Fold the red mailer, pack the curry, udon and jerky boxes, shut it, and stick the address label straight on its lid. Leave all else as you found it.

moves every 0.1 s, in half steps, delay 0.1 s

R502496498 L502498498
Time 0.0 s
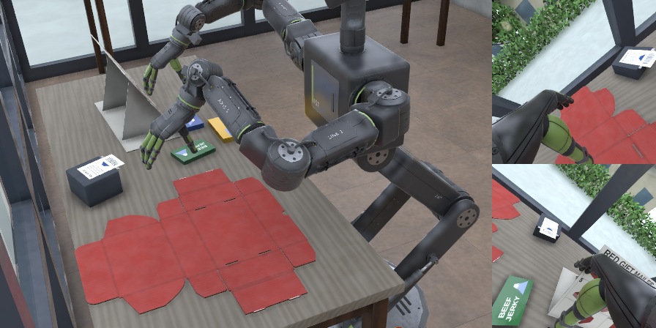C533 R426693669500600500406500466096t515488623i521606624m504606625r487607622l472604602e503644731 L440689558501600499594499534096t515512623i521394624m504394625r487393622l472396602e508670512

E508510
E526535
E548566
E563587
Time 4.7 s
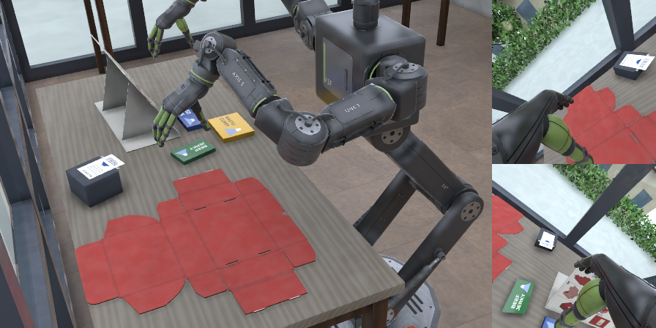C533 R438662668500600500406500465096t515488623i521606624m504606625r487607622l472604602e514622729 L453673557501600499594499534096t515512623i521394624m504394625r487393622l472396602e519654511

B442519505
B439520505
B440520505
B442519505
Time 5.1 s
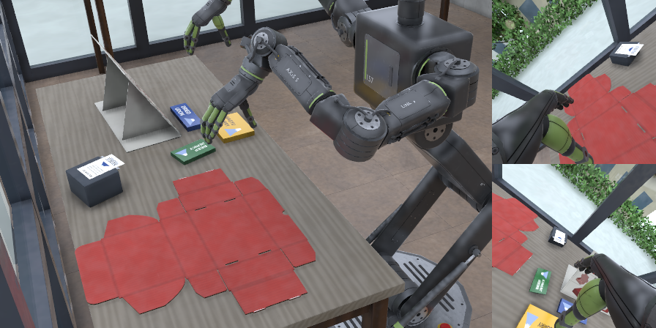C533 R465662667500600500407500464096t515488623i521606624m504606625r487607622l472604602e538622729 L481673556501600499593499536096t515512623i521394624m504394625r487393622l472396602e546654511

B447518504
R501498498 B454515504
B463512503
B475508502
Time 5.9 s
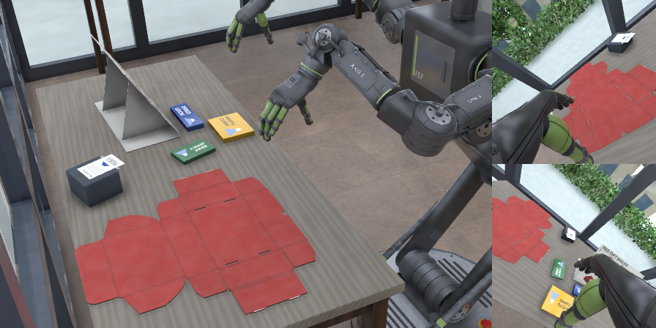C533 R492662665500600500407500462096t515488623i521606624m504606625r487607622l472604602e568621729 L510673556501600499593499537096t515512623i521394624m504394625r487393622l472396602e580654512

hold
hold
hold
hold
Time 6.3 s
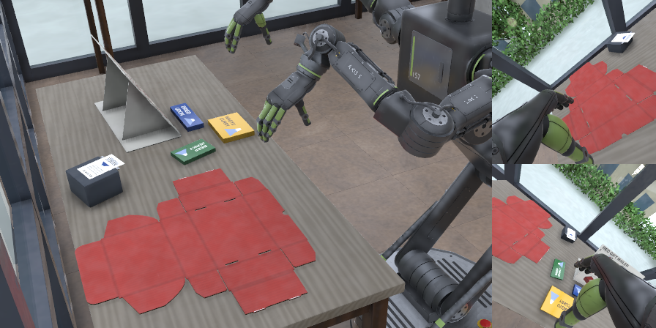C533 R492662665500600500407500462096t515488623i521606624m504606625r487607622l472604602e568622729 L510673556501600499593499537096t515512623i521394624m504394625r487393622l472396602e580654512

hold
hold
hold
hold
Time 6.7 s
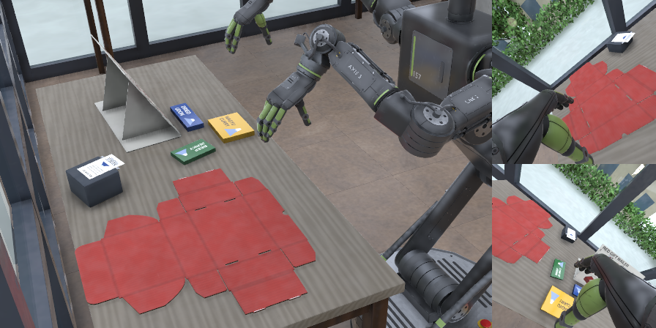C533 R492662665500600500407500462096t515488623i521606624m504606625r487607622l472604602e568621729 L510673555501600499593499537096t515512623i521394624m504394625r487393622l472396602e580654512

R502498505
R499502514497502501500
R492506525495502502500e507522514
R489510534495502502500e509528516
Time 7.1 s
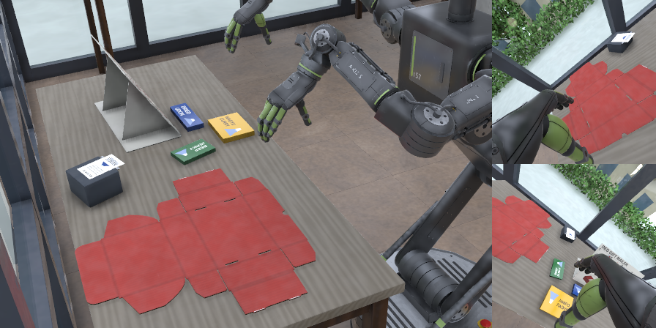C533 R491662667499600499407499463096t515488623i521606624m504606625r487607622l472604602e568623730 L510673555501600499593499537096t515512623i521394624m504394625r487393622l472396602e580654512

R486516540494502504500e509540521
R486526542492500503500e508552523
R484534541492498503500e505564521
R480544535490496503500e500570517
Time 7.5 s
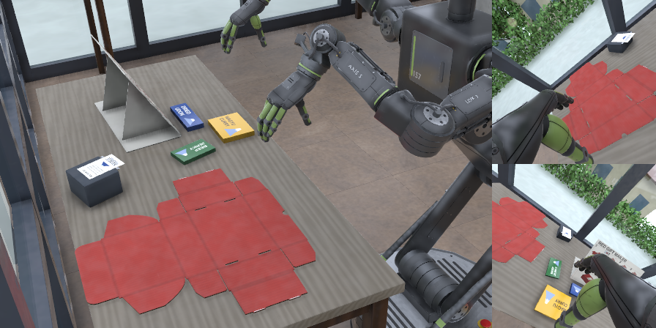C533 R487667676497600493407495464096t515488623i521606624m504606625r487607622l472604602e570632734 L510673556501600499593499537096t515512623i521394624m504394625r487393622l472396602e580654512

R479554522490494503500e492572510
R476562506492490503500e483580504
R475566486492484503500e474588496
R474566464494480504500e462588483
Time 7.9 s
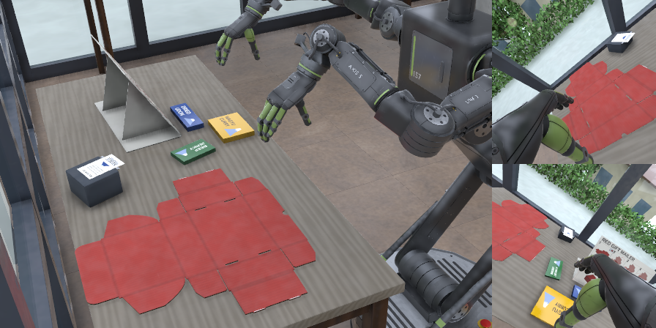C533 R482680679496599486410490458096t515488623i521606624m504606625r487607622l472604602e569648736 L510673556501600499593499537096t515512623i521394624m504394625r487393622l472396602e580654512

R472568441495474507500e453580471
R471560415498470510500e446568462
R473550399502466512500e438558450
R475538383504464512500e435548442
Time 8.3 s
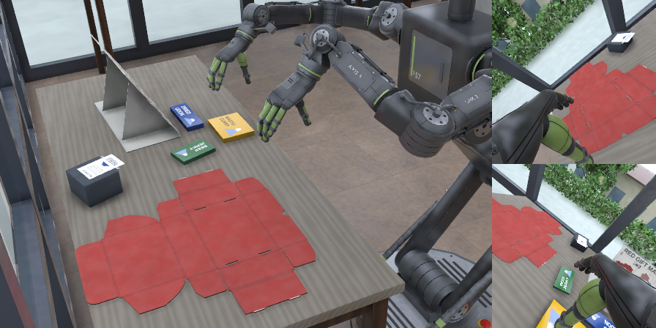C533 R475694665494598482421485441096t515488623i521606624m504606625r487607622l472604602e559665731 L510673556501600499593499537096t515512623i521394624m504394625r487393622l472396602e580654512

R481526374507462516500e431532434
R487514370510460519500e435520431
R490504373513460522500e436508427
R494496379515462523500e442496430
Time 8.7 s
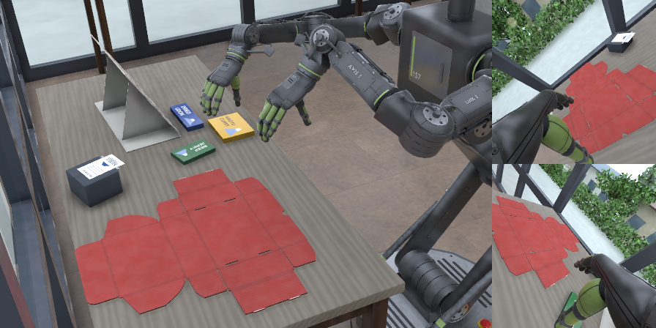C533 R470699638488598486443481420096t515488623i521606624m504606625r487607622l472604602e545673717 L510673555501600499593499537096t515512623i521394624m504394625r487393622l472396602e580654512

R499490388515466523500e447486432
R502486402515470523500e456482437
R503482415513472522500e466482446
R504482431512476520500e472480452
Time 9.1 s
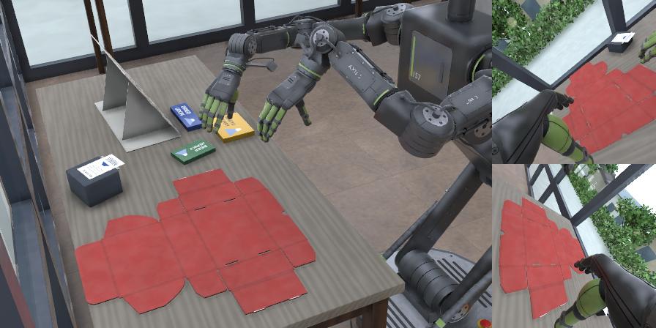C533 R469698615474596492468484407096t515488623i521606624m504606625r487607622l472604602e533670702 L510673555501600499593499537096t515512623i521394624m504394625r487393622l472396602e580654512

R504484446509482514500e479482461
R505488461508488512500e484486470
R504492478505492509500e490492481
R504494491
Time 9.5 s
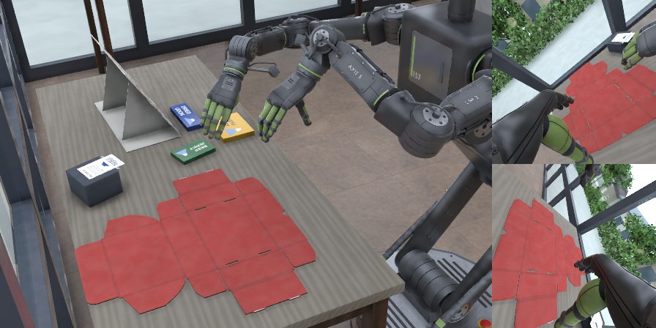C533 R468695605465593495482488402096t515488623i521606624m504606625r487607622l472604602e528666694 L510673555501600499593499537096t515512623i521394624m504394625r487393622l472396602e580654512

hold
hold
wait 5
Ri499500500m500490500r500497501
Ri497500500m500466493r500476499l501488505
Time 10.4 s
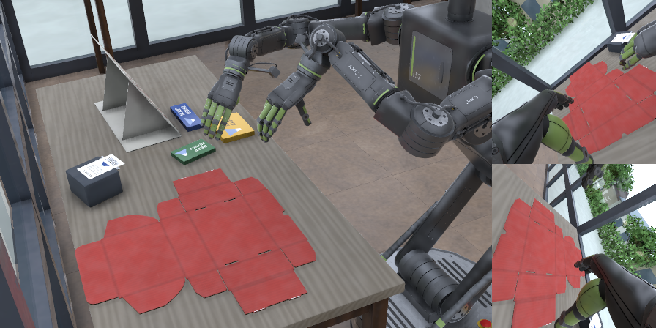C533 R468695605464593495483488402096t515488623i521606624m504606625r487607622l472604602e528666693 L510673555501600499593499537096t515512623i521394624m504394625r487393622l472396602e580654512

Ri495500500m501446471r501442481l505457504
Ri495500500m502453457r502441455l507438480
Rm501475463r503465451l505452456
Rm501493481l502481460
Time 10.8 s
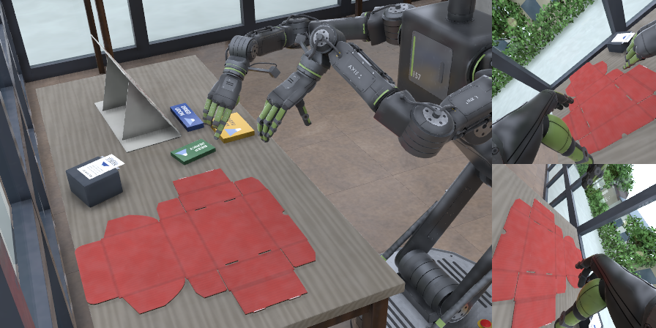C533 R468695605464593495483488402075t515488623i516605624m505551597r489548601l476558604e528666693 L510673555501600499593499537096t515512623i521394624m504394625r487393622l472396602e580654512

Rm501498493l501499477
Rm500500495l501500495
Rr500501496l500501496
Rm500500498r500500498l500500498
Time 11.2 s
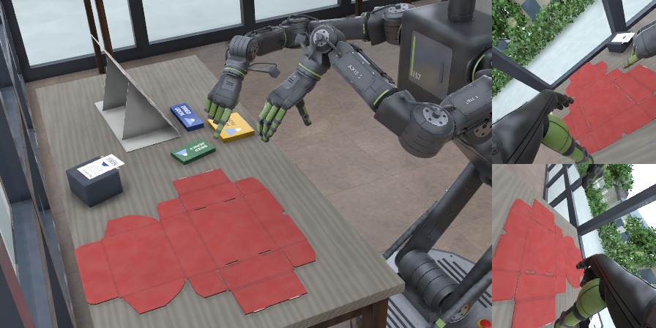C533 R468695605464593495483488402072t515488623i515605624m506543577r490539570l479538562e528666693 L510673555501600499593499537096t515512623i521394624m504394625r487393622l472396602e580654512

Rr500500498
R503498499t500503501i500494501r500500499l500500499 L501498498
R503518499t500512501i500483498 L480498490499502502500
R504542500i500484496 L452498481497506501500
R504568501t500511500i500485488r500500499 L430498476491524505500
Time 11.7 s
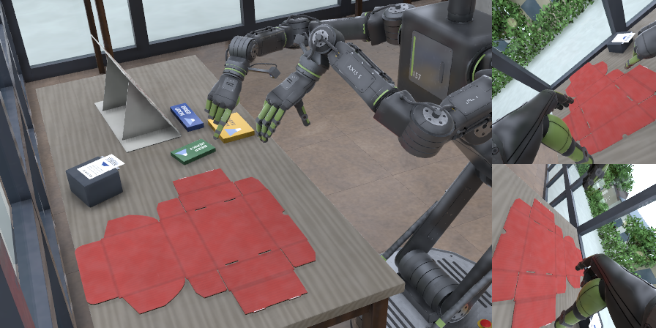C533 R468696605464593495483488402063t515492624i515596625m506544575r490540567l478539560e528667693 L508673555501600499593500537096t515512623i521394624m504394625r487393622l472396602e579654512

R502584501t500509495i501488485 L422500475483546510500
R503594499t500511489i500496492 L429518474477558515500
R504594500t501512484i501498495 L441542476475562514500
R506578500t500508491i500500499 L458566481475562514500
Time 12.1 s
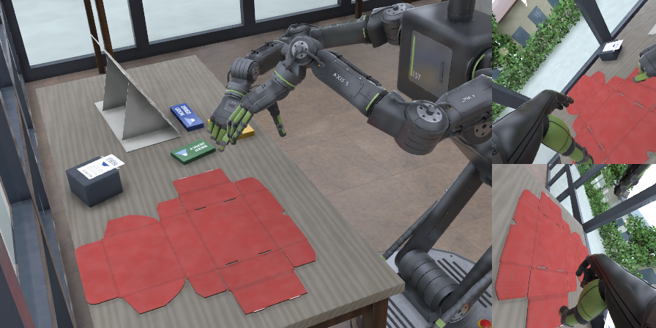C533 R468714605464593495482488402038t516508620i516578610m506544575r490540566l478539559e530674693 L492675549494599489599507508096t515512623i521394624m504394625r487393622l472396602e578655514

R504556500t499506502i501491496m500500498r500501499l501500499e503518493 L475580488477562515500
R503530499t500501498i500499499m500500499r500501500l501500500 L486588492477562515500
Rt500504497i501496499r500500499 L488590493477562515500e524548484
Rt500499495i499504501m500500501r500500501l500500501 L488592493477562515500e519544490
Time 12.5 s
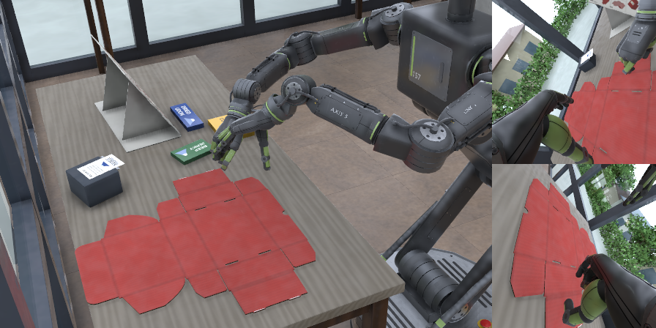C533 R468727605464593495482488402027t516517613i517574607m506544573r490541565l479539559e531679693 L484691546477595479591513461096t515512623i521394624m504394625r487393622l472396602e582664511

Rt500499497 L488590493477560515500e512540498
L488588493478560513500e505540509
L488588491478560513500
L488592493480552512500
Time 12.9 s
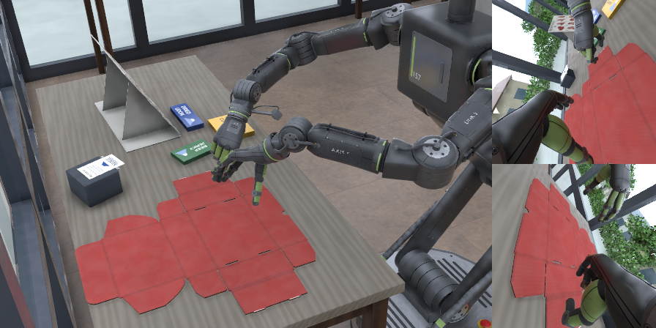C533 R469727605464593495482488402029t516517607i516577608m506544574r490540566l479539560e531679693 L480711545459588478563510423096t515512623i521394624m504394625r487393622l472396602e584673510

L490598494483542510500
L493592495489526506500
L497574497495512502500
L501544498
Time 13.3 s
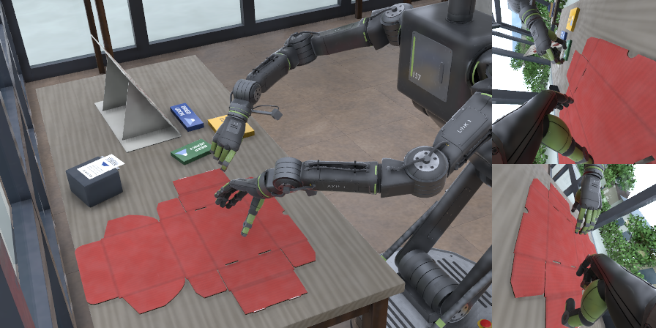C533 R468727605464593495482488402029t516517607i516578608m506544574r490540566l479539560e531679693 L477731544447583483537504407096t515512623i521394624m504394625r487393622l472396602e583683517

L504516500
hold
hold
hold
